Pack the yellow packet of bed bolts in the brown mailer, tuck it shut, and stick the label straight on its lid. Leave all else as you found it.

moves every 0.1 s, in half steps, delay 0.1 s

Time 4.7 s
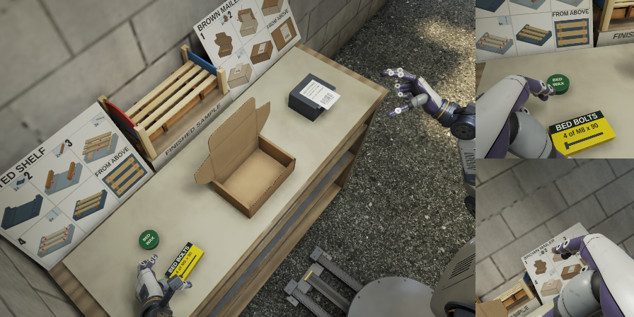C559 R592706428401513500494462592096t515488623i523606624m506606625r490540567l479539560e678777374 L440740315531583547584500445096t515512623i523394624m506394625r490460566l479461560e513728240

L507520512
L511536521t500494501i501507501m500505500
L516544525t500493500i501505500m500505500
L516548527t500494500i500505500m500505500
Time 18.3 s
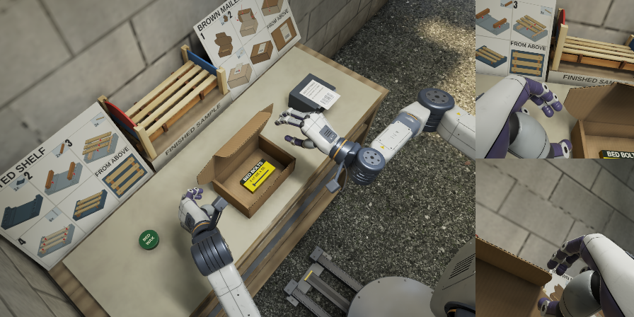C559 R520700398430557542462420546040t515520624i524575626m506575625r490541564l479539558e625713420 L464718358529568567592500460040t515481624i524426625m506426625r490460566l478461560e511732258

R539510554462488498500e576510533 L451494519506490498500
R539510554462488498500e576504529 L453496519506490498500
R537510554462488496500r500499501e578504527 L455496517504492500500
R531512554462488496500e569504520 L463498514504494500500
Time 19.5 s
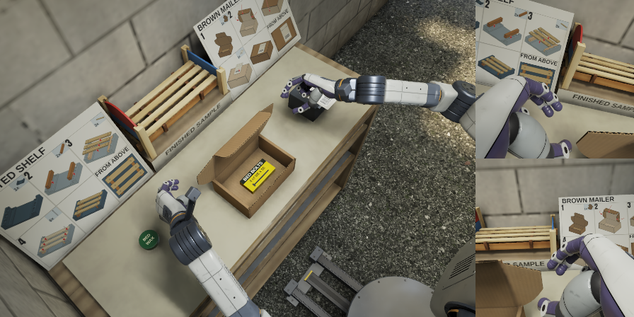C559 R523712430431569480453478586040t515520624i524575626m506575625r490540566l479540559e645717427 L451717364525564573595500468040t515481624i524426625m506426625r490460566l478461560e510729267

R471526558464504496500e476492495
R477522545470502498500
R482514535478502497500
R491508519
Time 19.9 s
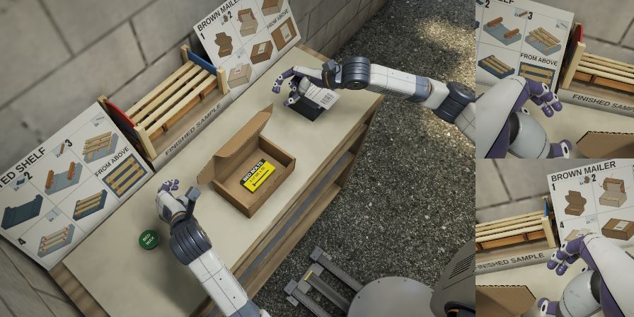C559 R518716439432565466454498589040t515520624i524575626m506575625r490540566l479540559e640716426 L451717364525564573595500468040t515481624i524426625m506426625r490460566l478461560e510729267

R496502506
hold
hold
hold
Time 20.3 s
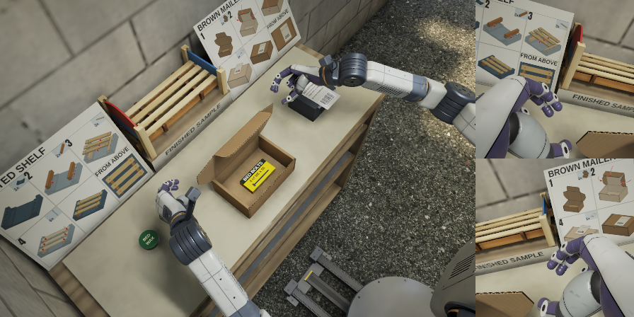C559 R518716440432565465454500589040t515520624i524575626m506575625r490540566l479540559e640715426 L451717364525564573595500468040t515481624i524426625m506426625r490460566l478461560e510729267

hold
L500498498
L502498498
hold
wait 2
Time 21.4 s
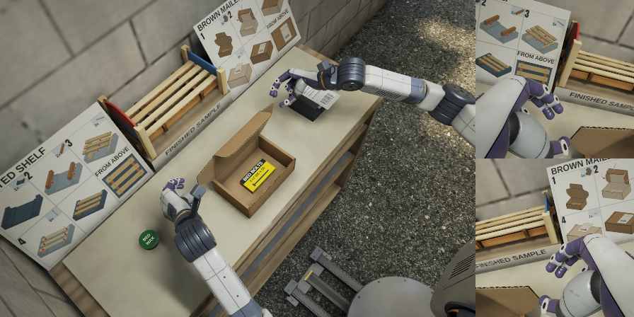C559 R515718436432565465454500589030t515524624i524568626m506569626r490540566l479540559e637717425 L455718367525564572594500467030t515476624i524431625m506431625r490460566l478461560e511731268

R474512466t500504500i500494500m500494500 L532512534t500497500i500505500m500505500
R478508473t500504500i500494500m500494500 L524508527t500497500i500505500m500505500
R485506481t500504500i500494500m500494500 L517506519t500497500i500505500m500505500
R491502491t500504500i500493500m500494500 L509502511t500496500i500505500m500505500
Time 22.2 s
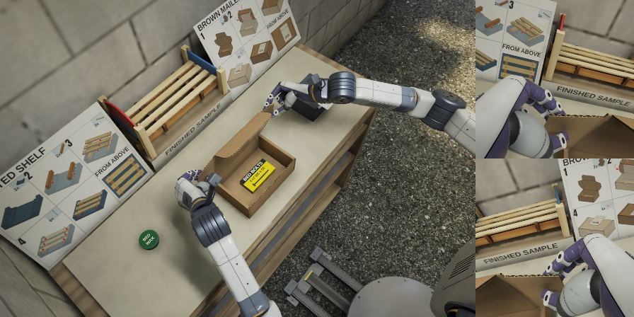C559 R510721429432564466455500589007t515532624i524553626m506556626r490540566l479540559e632719423 L461721374525564572594500467011t515469624i524443626m506443626r490460566l478461560e512733271

Rt500505500m500501500 Lt500496501i500505500m500506500
Rt500503499i499499500m500498499 Lt500496500m500500499
Rt501507497i499497499m500496497r500501498l500500499 Lt500499499m500502498
R502502496500506500500t501510496i498495498m499492496r500500497l500500497 L504502498500494500500t500495498i499503499m500504498r500500498l500500499
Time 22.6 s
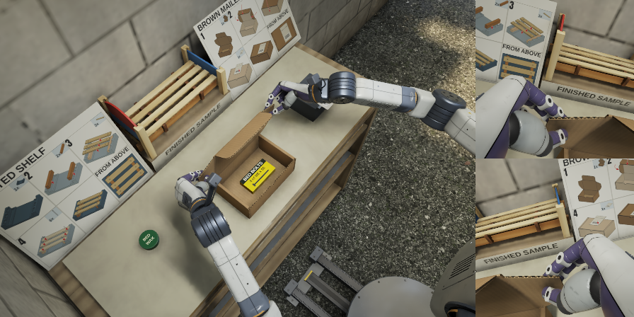C559 R510720429432564465455500589002t515536624i524550625m506555626r490540566l479540559e632719423 L461720374525564572594500467003t515465625i524449626m506446626r490460566l478461560e512733271

R506502492500514500500r500500497 L510502493500486500500t501491497i499505498m499507497r500500497l501500497
R511502485500524500500r500500497 L517502489500476500500t501490497i499505498m499507497
R515502479502530500500m500493497r500500497l501501498 L521502489500470500500t501489497m499508497r500500497l501499497
R517504475502532502500r500500497l501501498e492508494 L525502488500468500500r500500497l501500497
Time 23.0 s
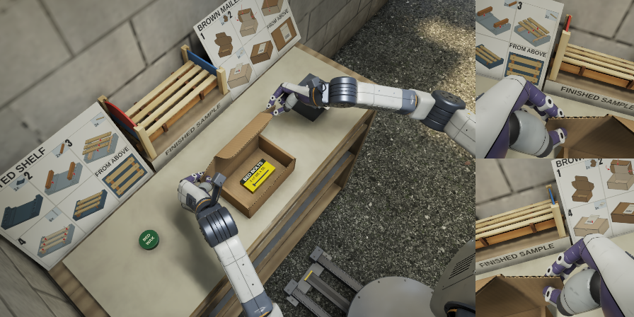C559 R511721427429564472463500593000t515537624i523549624m506554625r490540563l478540556e632720422 L462721373519564574597500475000t515464624i524452625m506447626r490460564l479461557e513735269

R514504471502534504500r500500497l501501498e485508491 L531504490502468502500r500500497l501500498
R512504467502532504500m499492496r500501497l500500498 L536506492502468502500r500500497l500500498
R510506461502528504500 L538506496504472502500
R508506459502524506500t503508498r500501498l500500498 L540506500504476502500t503491497i498504498m499509495r500499497l500500498
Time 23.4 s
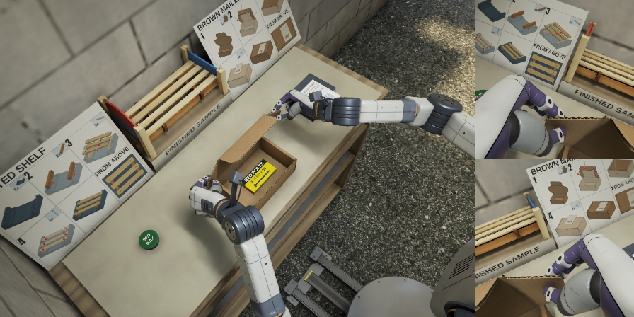C559 R514721424423563490485498599000t514537623i523549624m506554626r490540559l479541554e630722421 L467721370501563577600502498000t514463624i524451625m506446627r490460560l479461555e515740268

R504506460502522506500 L538508504504478502500e511518509
R500508460502518506500 L539508508502482502500t502492497i498506497r500499498l500499498
R496508460502516504500i499494498r500501499l500501499 L537508510502484502500i498507497m500506497
R494510462502514504500m500496498 L537510512502488502500
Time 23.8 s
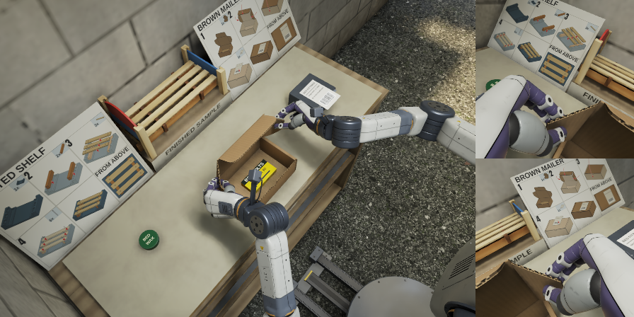C559 R515722417420560504502496600000t515537624i523551625m506552624r490541557l479541552e626725417 L473722370487561578599503514000t516463624i524449625m505449625r490459558l479460552e517743269

R492510462502512504500 L535512514502490502500i498507498m501503499r499499499l500499499
R492514464504508504500t499509497m500499499r499501499e479506483 L533514514502492502500
R492518466506504506500 L531518512504496504500t499490497i498509497m500501500l500499499
R496522470509500509500 L529524508506500508500t498490497r500499499
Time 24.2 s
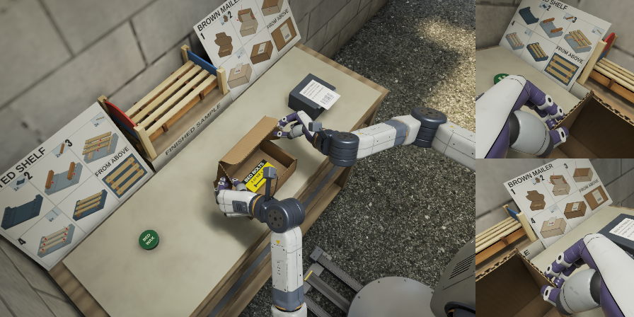C559 R515724411419557513512494599000t518536624i524553626m506550623r490542556l478542551e621727414 L479723371478559578597505524001t518464624i524446627m507450625r490458557l478459551e520747273

R500530472513496513500t497509497m500499500 L526532504509502511500
R505536478517494517500 L522536501511506513500
R507540482519492519500 L520540499511508513500t496491497r500499500
R505542484519492519500t496509497m500499500 L518542499511510515500
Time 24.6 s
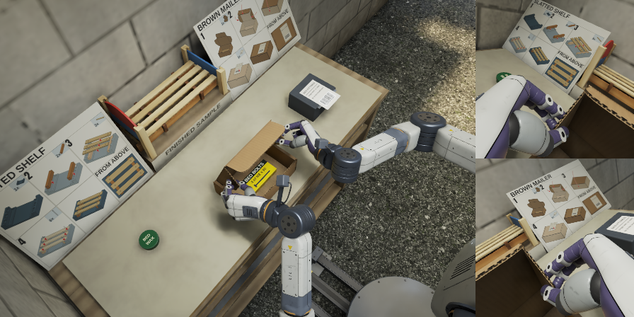C559 R516727408414547519515486598002t518536624i525556627m506551624r490543556l478542551e623731412 L483726369472551581596511527003t518464624i525443627m506449626r490457556l478458551e524752268

R503542488519492519500e528526502 L514542499511510515500
R501536490517492515500 L510538503509510511500
R498530492511492509500 L506532506504508508500
R494520494506492502500
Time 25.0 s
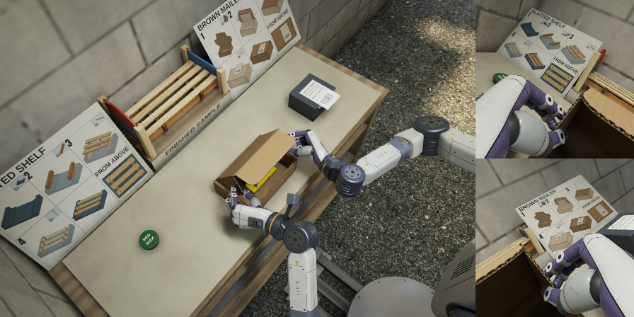C559 R519732406408530523515474595003t517536624i525557627m506551625r490543556l478542551e629738413 L485732367469540586595520525004t515465624i525443627m506448626r490457556l478458551e530759259

R492514494502494498500i497487495m500499500 Lt500490497i496514495
L503512512
hold
hold
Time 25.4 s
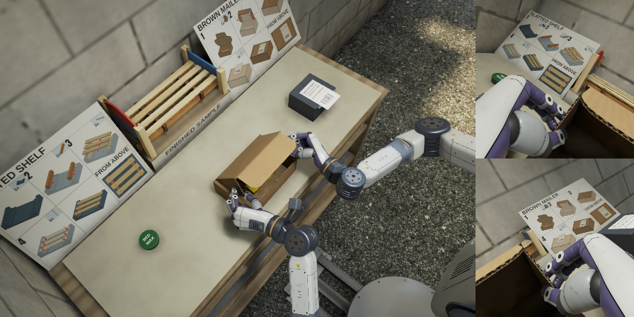C559 R519733406407529523515473595003t516536624i526557627m506551625r490543556l478542551e630738413 L485733367468538587594521525004t514465624i524443627m506448626r490457556l478458551e530759258

hold
L502510508t501492498i498512496m500502499
Rt497509497i496486495m501500500 L502508504t500497500i499505499m500501500
L506504496t500501500i500499500m500499500e493494486
L511500485498504498500t500503500i499498500m500497500e495492478
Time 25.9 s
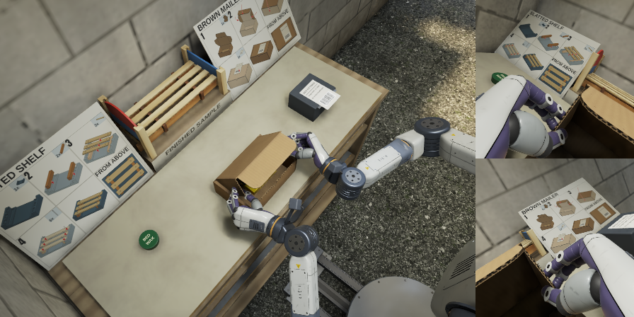C559 R519733406407529523515473595003t516536624i526557627m506551625r490543556l478542551e630738413 L485733367469539587595521524006t515465624i525442628m506448626r490457556l478458551e530759258

L516492471t500505499i500494500m500495499e496490468
Rt498509497m499496497 L520484461498504498500t500516500i499484498m500482500r500500503l500501501
L515476457494508498500t501523499i500477496m500479500r500502506l501502505
L506472460488512499500t501516500i499484497r500501504l500501504
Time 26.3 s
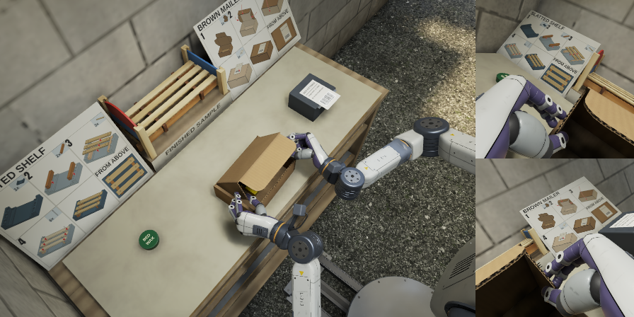C559 R519733405407529522514473595002t516535624i526555627m506550624r490543556l478542551e629738413 L489731360471540587595520522027t514476624i524432628m506436626r490457558l478459551e529756250

Rm500499500 L494466468482516497500t500502500i500495498r500502505l501501506
L484462475478522495500i500503500r500501504
L479462481474524494500r500502503l501501504
L477460481472526496500t500498500r500500502l500500502
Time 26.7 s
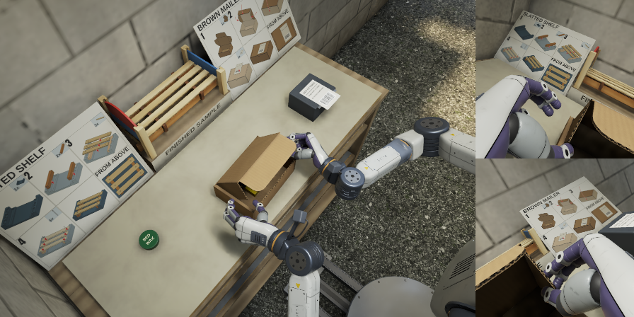C559 R519733405407529522514473595002t516535624i526555627m506549624r490543556l478542551e629738413 L489725355480549585597521510046t515484624i523422625m506424626r490459563l479460557e523749244

L479460483472526496500r500500502l500500501
L479460485474528494500
L484464497474528494500
L489468509474528496500
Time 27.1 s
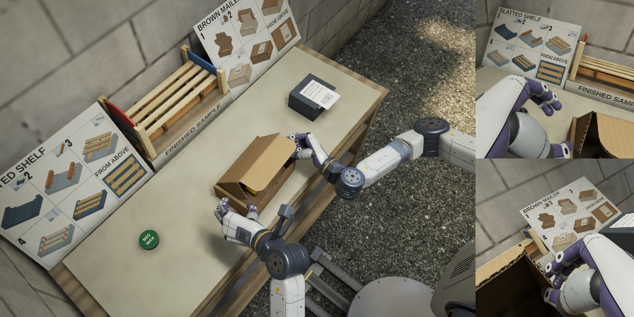C559 R519733405407529522514473595002t516535624i526555627m506549624r490543556l478542551e629738413 L485717351499567574598517486043t515483624i523424625m506424626r490460566l479461559e514732241

L496474526476528497500
Rm500501500 L498476536476530497500
L500478540476530497500
L503478542476530497500
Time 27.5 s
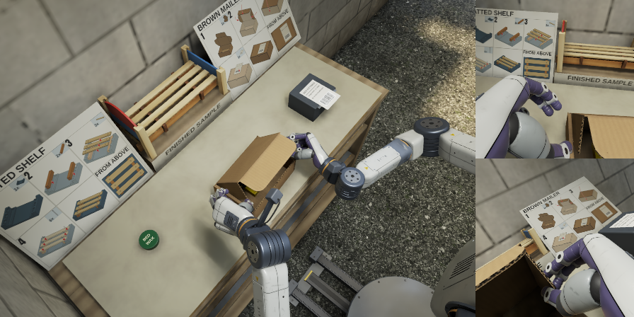C559 R518733405407529522514473595002t516535624i526555627m506550624r490543556l478542551e629738413 L485712356514578560593511465043t515483624i523424625m506424626r490460566l479461559e509724251

Rt499509497m500498499 L503480542476530499500
L503480542476530499500
L503482542478528499500
L505484542480526497500
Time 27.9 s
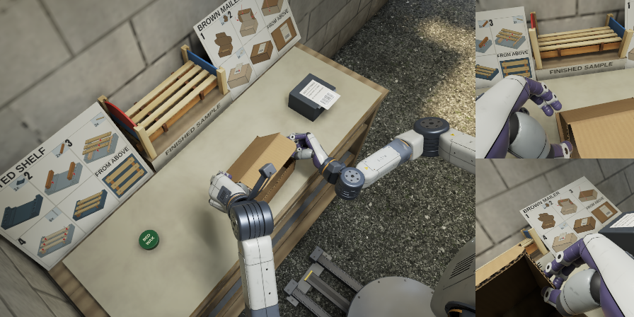C559 R518733405407529522514473595002t516535624i526555627m506549623r490543556l478542551e629738413 L486709362524586545585503447043t515483624i523424625m506424626r490460566l479461559e507719262

L508498540484520499500
L512510535490514501500
L516522525498506506500
L515526515507502512500
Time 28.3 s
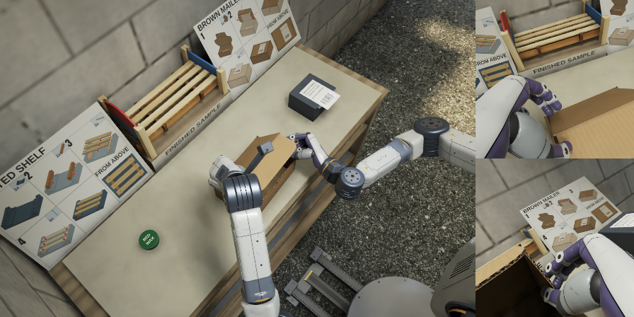C559 R519733405407529522514473595002t516535624i526555626m506549623r490543556l478542551e629738413 L488708371530590530576496435043t515483624i523424625m506424626r490460566l479461559e506714274

L512526507515500519500e502528466
L508522502519500523500e503532456
L504522498521500521500
L500526500517500519500
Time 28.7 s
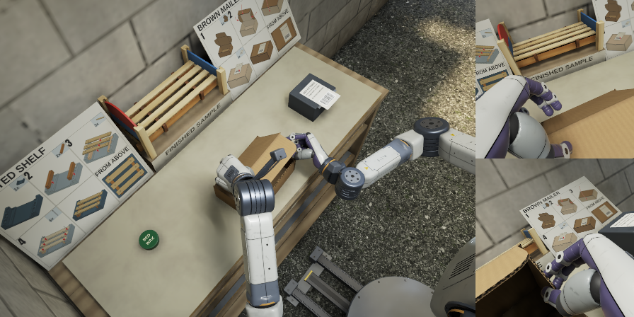C559 R519734405407529522514473595002t516535624i526555626m506549623r490543556l478542551e629738413 L490712372520591537575510435044t515483624i523424625m506424626r490460566l479461559e507718269

L494528504511500511500
L491528509t500499500
Rm499500500 L485528511498500494500
L483528513489500489500
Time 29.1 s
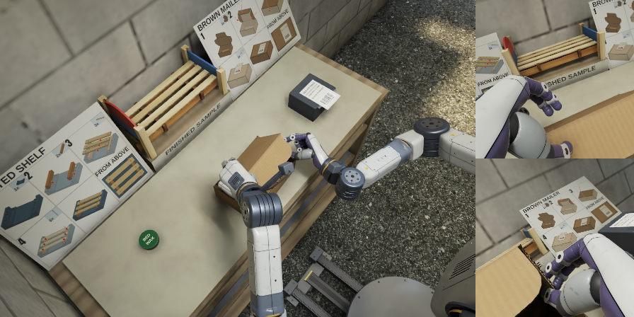C559 R519734405407529522514473595002t516534624i525555626m506549623r490543556l478542551e629738413 L489716373513589545574522436044t516483624i523424625m506424626r490460566l479461559e508723265

Rt500510497m500499499 L481526515485500483500t499498500
L481526517481498479500t498497500
L483524515483498479500t498495500
L487518511487500485500t497493500
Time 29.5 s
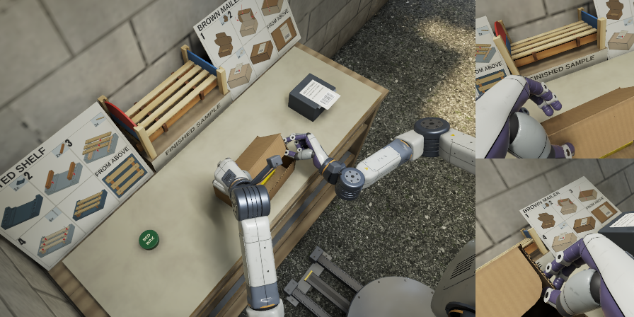C559 R519734405407529522514473595002t516534624i525555626m506549623r490543556l478542551e629738413 L487720375524591535575506435048t517487625i523424625m506424626r490460566l479461559e507720272

L490512507494500492500t497491500
Lt497490499
Lt497489499
Lt497488499
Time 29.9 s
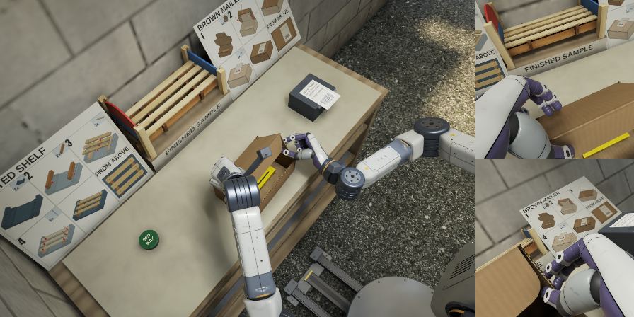C559 R518734405407529522514473595002t516534624i525555626m506549623r490543556l478542551e629738412 L486721376529591531575499434047t515486625i523424625m506424626r490460566l479461559e507719274

hold
Lt499489499
Lt499490499
Lt499490499
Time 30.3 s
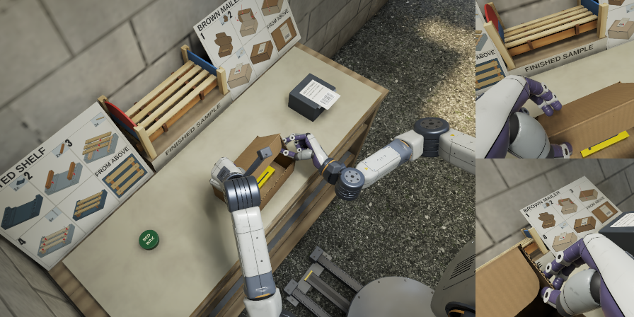C559 R518734405407529522514473595002t516534624i525555626m506549623r490543556l478542551e629738412 L486721376529591531575499434044t514483625i523424625m506424626r490460566l479461559e507719274

hold
hold
Lt500491499
hold
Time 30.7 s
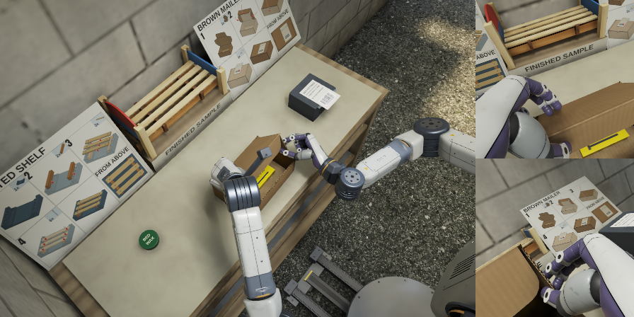C559 R518734405407529522514473595002t516534624i525555626m506549623r490543556l478542551e629738412 L486721376528591531575499434043t514482625i523424625m506424626r490460566l479461559e507719274

R500504502t499507498i497492497 L494506502498500496500
R502504502t500502499i499498499 L494510502491500489500
R506502502t500499500i500502500m500502500 L494512504485498481500
R518500501t500497500i500504500m500504500 L494512504483498479500
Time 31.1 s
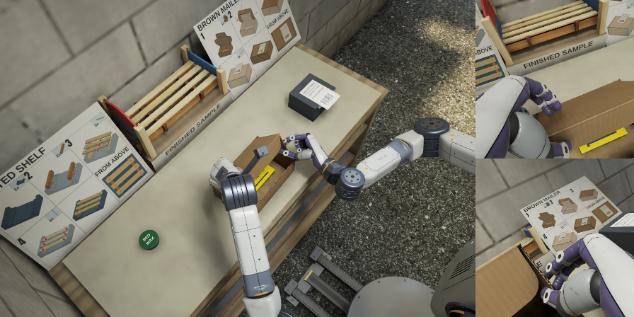C559 R519734405407530521513473595004t517533624i525555626m506548622r490543556l478542551e629738413 L486722375533590528575493434042t515481625i523424625m506424626r490460566l479461559e507719275

R532498498t499494500i501509500m500510501r500500501l500500501 L496512504483500479500
R548496493502500498500t499487499i499515499m500517502r500500503l501498503 L498516502481500477500t500494499
R560492494504500498500t498489499i499511499m500515502r500499503l501498505e541494522 L498518502483500477500m499503500
R568484504508498494500t499495500m500510502r500498506l500499503 L500518502487500485500
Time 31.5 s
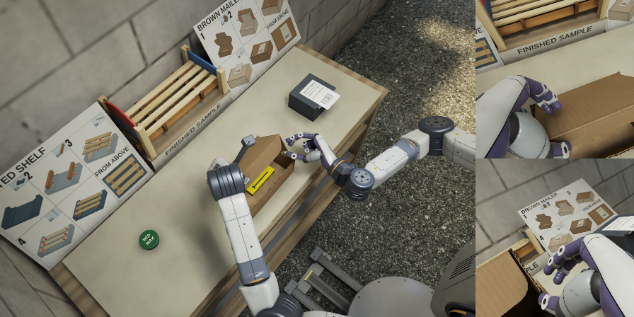C559 R526733404407530521513472595026t516523624i525567626m506562624r490542558l478540553e633739414 L486722376545587518573476436044t514482625i523424625m507421625r490460566l479461559e508715282

R575478519511498491500t499503500i499501500r500499504l500500502 L500518500t502492498m499504501
R576478533517498487500r500501504l500500502e577470539 L504520498498500500500
R571484540523498485500t500504500m500501500r500500502e576462537 L508524494504500506500t503490498m498504502
R561492542529498480500r500500502l500500502 L511528491509500511500t502492499m498501501
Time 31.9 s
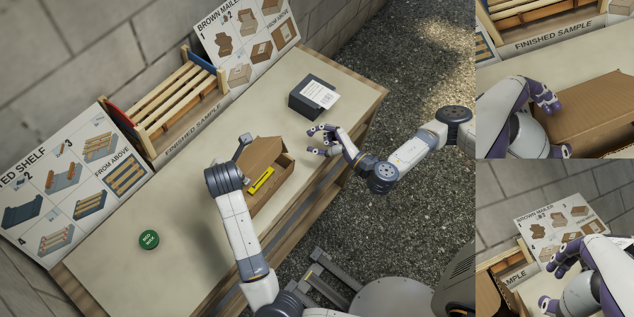C559 R541729408409535523509463592031t515523624i524570625m506568625r490542563l478540557e646735421 L486723376546587517573475437046t513485624i523424625m507423624r490460566l479461559e508714284

R553500541531498478500 L513532489511500515500t502491499i500503500m499502501r500500499l500500499
R547506541531498476500r500500501l501500502 L515536487513500517500t502490499r500500497l500500497
R543508542531498476500r500499501e567464518 L515538487515500519500
R543508544533498476500e567460514 L513538489517500521500r500500497
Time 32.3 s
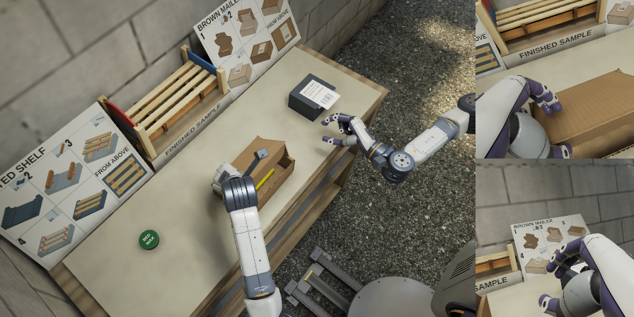C559 R552729416415543530501444583030t515524624i524570625m506569625r490541565l478540559e661728426 L489727374533590527575492435045t513485624i523427625m507423624r490460564l478461557e508720275

R545510543533498478500r500499501l500499501 L511538491517498519500r500500497l501499498
R543510544533496478500 L509538491515498519500
R541514546533496476500 L510538493513500517500
R533518548531498476500 L506532496511500513500r500499498l500500499
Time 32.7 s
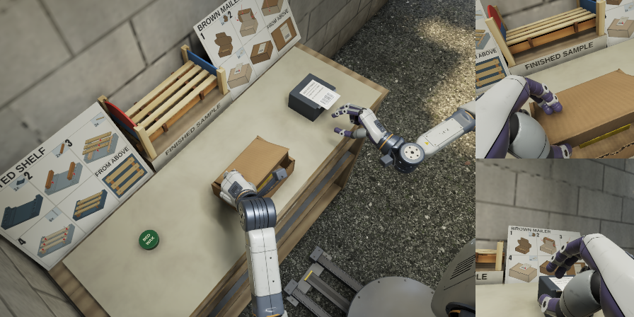C559 R563731425422548540487425565030t515524624i524570625m506569625r490540566l478539560e678720427 L491732372517590540575515435045t513485624i523427625m507423624r490460561l479460555e510729262

R527522550531498478500 L504526498506500508500
R523526553531498478500 L500520502
R523528555531498476500e538478496
R521528553531498478500e532480496
